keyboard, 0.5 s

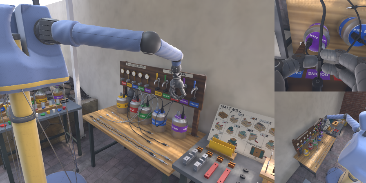R 341 486 1330, 15 98 13, -71 1 70, 5, tips 0 -16 159, 15 9 160, -15 14 160. Base. Camera 845, 1 31 95, 100 -2 0

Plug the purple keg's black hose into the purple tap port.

> d11 w11 x5 B 0 0 -0.1
